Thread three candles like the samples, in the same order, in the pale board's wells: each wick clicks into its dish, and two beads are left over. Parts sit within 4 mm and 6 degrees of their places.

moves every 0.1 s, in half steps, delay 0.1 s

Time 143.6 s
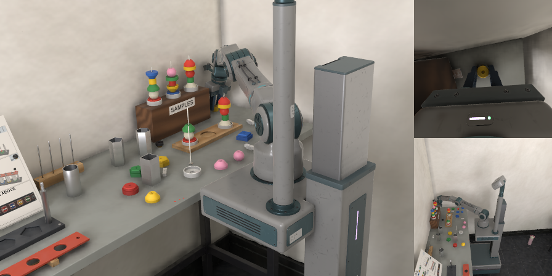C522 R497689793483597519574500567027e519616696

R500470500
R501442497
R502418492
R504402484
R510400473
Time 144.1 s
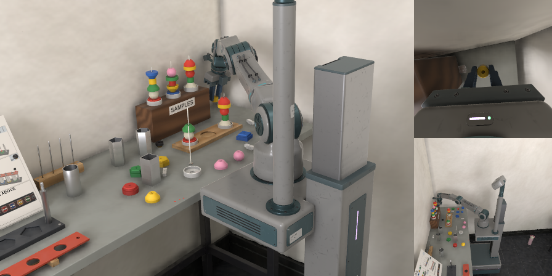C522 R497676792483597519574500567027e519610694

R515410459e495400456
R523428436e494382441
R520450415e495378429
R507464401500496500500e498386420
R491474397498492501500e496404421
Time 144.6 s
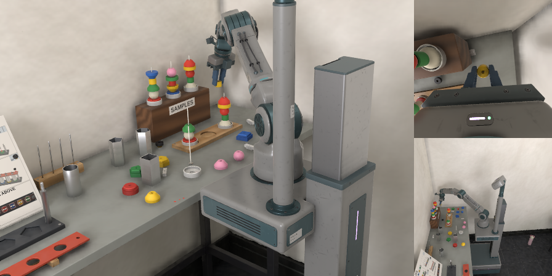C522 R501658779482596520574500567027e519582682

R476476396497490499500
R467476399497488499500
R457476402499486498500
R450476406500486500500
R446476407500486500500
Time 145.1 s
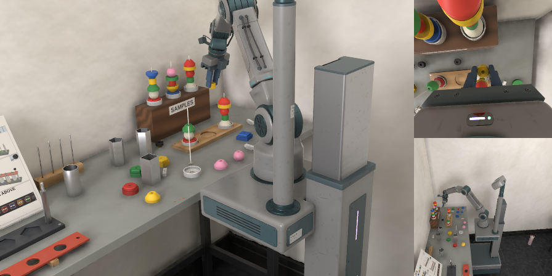C522 R493650751481596518566499575027e518561662

R447476408497486499500
R447476408497486499500
R447476408498486501500
R446476407500486500500
R447480408500486500500
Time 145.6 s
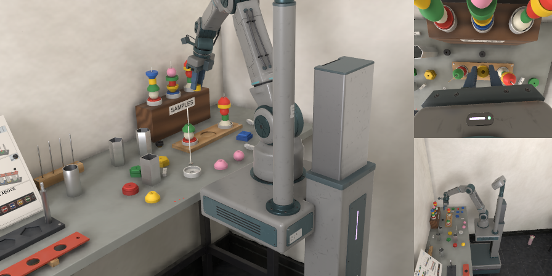C522 R479644727478596515557500583027e518550644

R448486410500486500500
R454494420500488500500
R463504436499490498500
R475512457497492499500
R485516479
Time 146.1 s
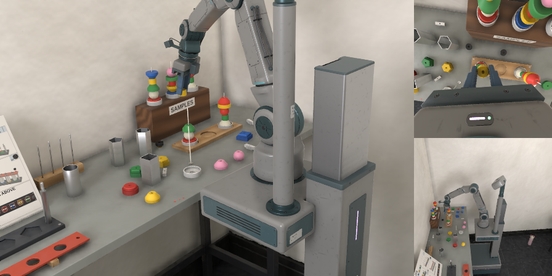C522 R467642707478597513547499588027e520545632

R494516490
R497512495
R499506498
hold
hold
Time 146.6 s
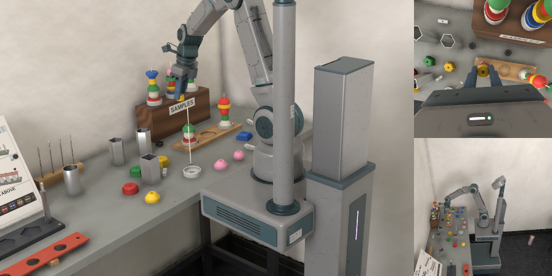C522 R465645705477597512546500589027e519545632

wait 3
R509502495
R517506490
R524508486
R524508486
R522510490
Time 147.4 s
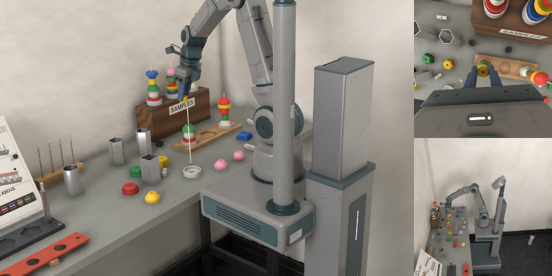C522 R469647702477597512546500589027e520544630

R517512493
R507516496
R502520499
R500522500
R500522500
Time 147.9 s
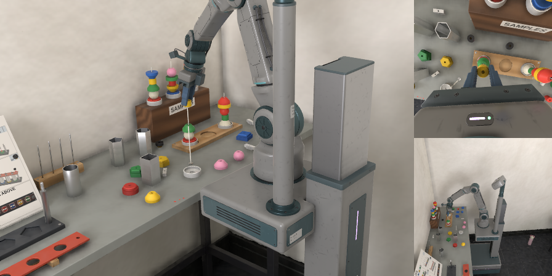C522 R472651701477597512546500589027e521544630

R500528500
R500538500
R500550500
R500554500
R500546500
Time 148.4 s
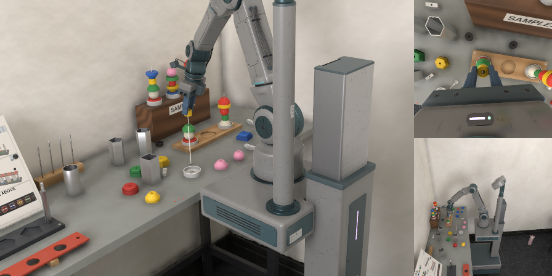C522 R471660701477597512547500589027e518546634

R500534500
R500518500
R500510500500500500514
hold
hold
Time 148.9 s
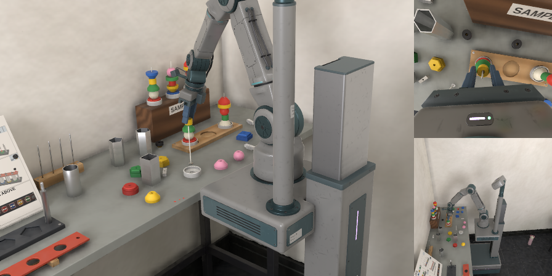C522 R471667701477597512547500589041e516549639

hold
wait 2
R502478499
R506458499
R516456500501498497500
R529470506499496494500
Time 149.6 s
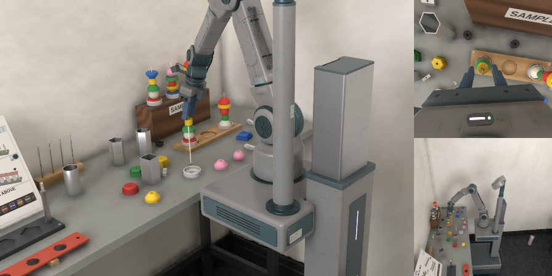C522 R472662701477597512546500589041e518547636

R555490519494492485500
R584506530490488478500
R604518536487486473500
R613522539487484470500
R615522539488484468500e485522541
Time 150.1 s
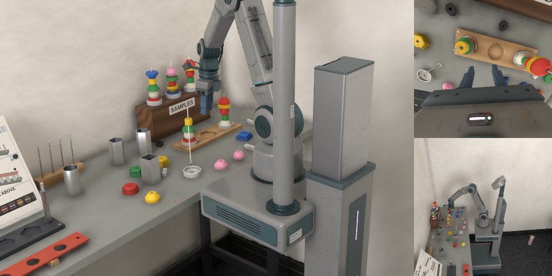C522 R492661707493600503538500593041e520548639

R615522539488484468500
R613522539491484468500
R614522540493484467521
R615520542493484467500
R613520543494484466500
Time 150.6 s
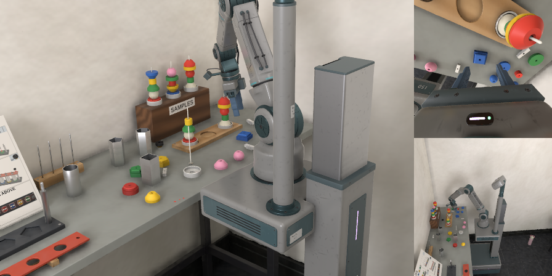C522 R519667716518598495525500597061e517554650

R613520543495484468500
R613520543497482467500
R614520545497482467500
R613518543497484467500
R611518544499484466500
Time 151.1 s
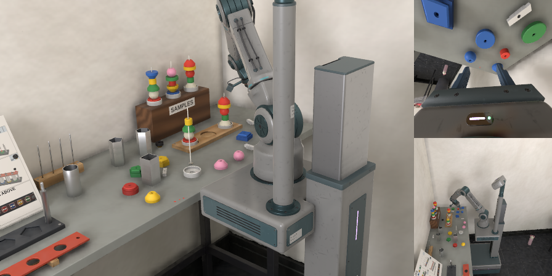C522 R551672728549587496509500600062e515563663

R606516543501484467500e479550543
R588514536503486473500e479546535
R565510529502490480500
R543506519502492487500
R526504513501494490500
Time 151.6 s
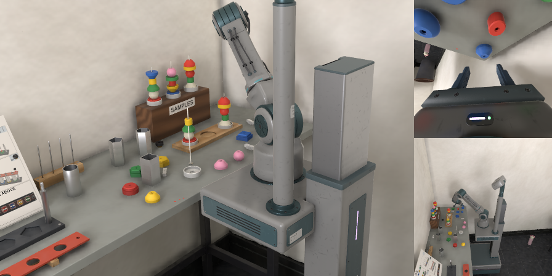C522 R575676737568573502498500600062e511574673

R516502507
R507502505
hold
R500500500
hold
hold
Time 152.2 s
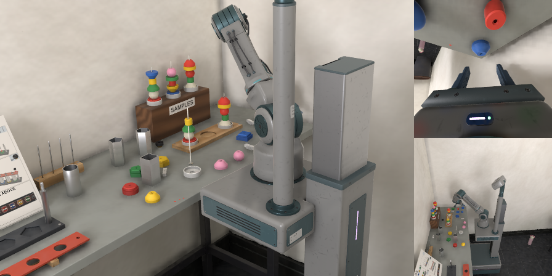C522 R578677739570571503496499600062e511577675

R500516500
R499532498499500498500
R499546498
R500548500
R500540500
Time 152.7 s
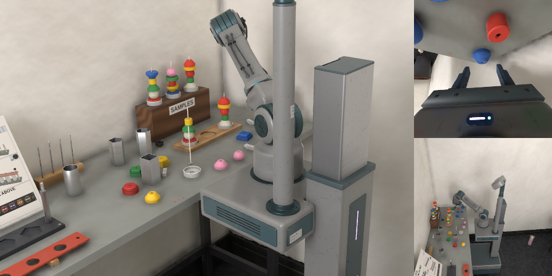C522 R578682738571571503496500600062e510580677

R500528500
R500516500
R500508500
R500504500
hold
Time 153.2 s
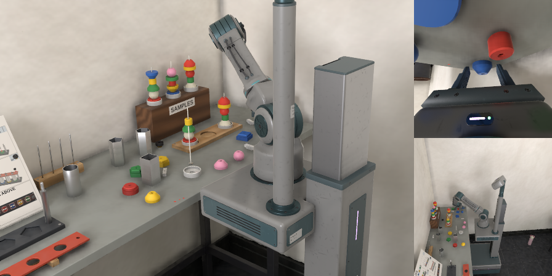C522 R578689739571571503496500600062e509585680

R500500500500500500460
R500500500500500500460
R500500500500500500460
R500500500500500500490
R500500500500500500490
R500500500500500500490
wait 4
R498478497499500503500
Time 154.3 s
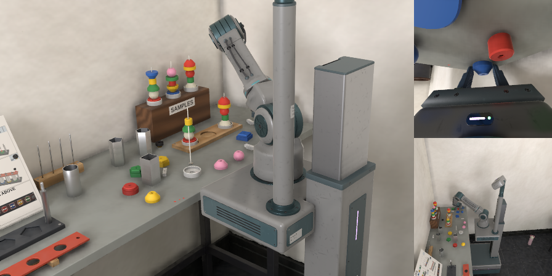C522 R577689739571571503496500600044e509585680

R491458492500498507500
R470444480498496517500
R450444469499494526500
R434456462498494532500
R426476457496492537500
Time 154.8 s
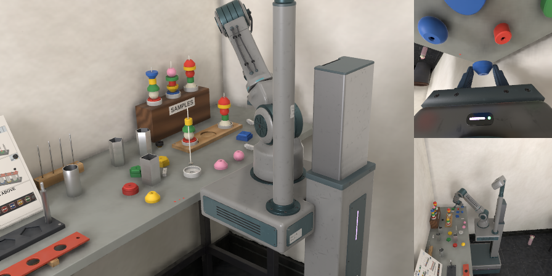C522 R570678734560580505492499600044e514572672

R424492456494492538500
R424498454494492538500
R422500453493492539500
R422500453494490541500
R423500455494490541500
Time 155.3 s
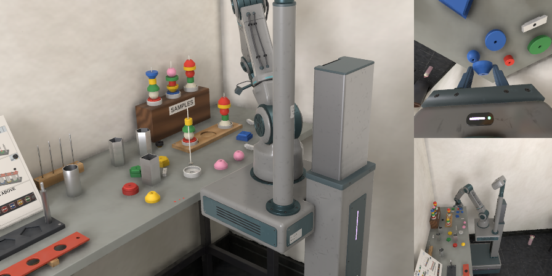C522 R550676722531595504485500599044e525557659

R422500453493492539500
R422500453492492537500
R422498453490492538500
R422498453490490538500
R422498453490490538500
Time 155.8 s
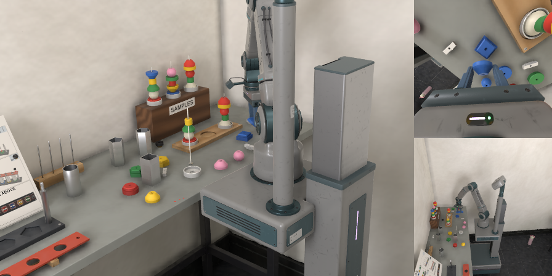C522 R530675711497600499477500597044e536551652

R421496451490492538500
R422496450488492539500
R422496450488492539500
R423496452487492538500e523508512
R423498452487490538500e521512520
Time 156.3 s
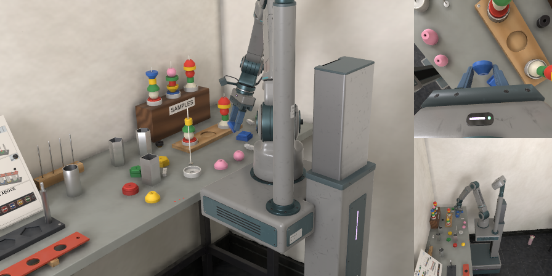C522 R510674698465593489470500595044e544551651

R423506452487490538500
R428524452486492536500
R435540457487494533500
R454550469490496522500
R476548482494496513500
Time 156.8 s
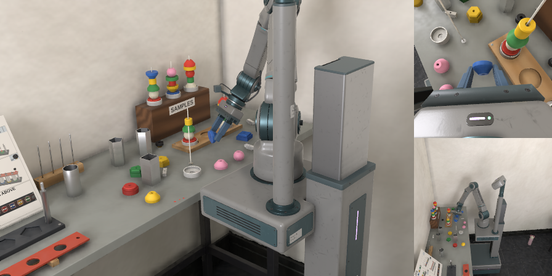C522 R492680687441577476463500593044e551557661

R489536493497498506500
R496522498
R500512500
R500508500500500500517
R500504500
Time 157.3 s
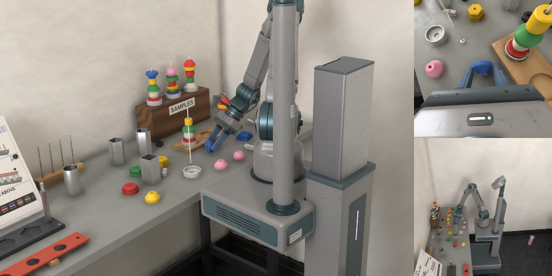C522 R490687685438574474462500592049e554565670

hold
hold
R500496500
R500484500502500496500
R500470500504500491500
